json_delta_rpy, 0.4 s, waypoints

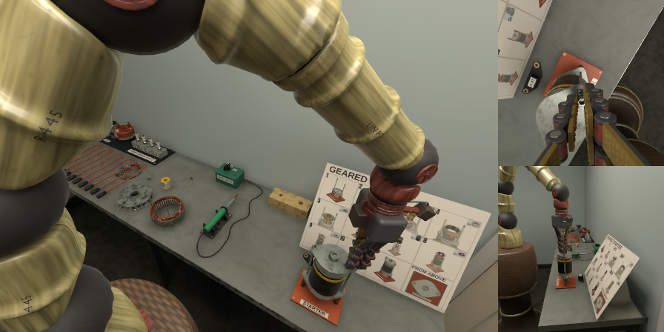R 439 -351 221, 0 0 -100, -86 -52 0, 6. Base. Camera 40 -297 710, 69 41 -60, 52 -85 2

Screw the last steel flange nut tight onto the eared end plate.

{"arm": {"position": {"x": 4.8, "y": -3.1, "z": -5.5}, "grip": 0.00}, "base": {"forward": -0.1, "left": 0.2, "turn_left": 0.0}}
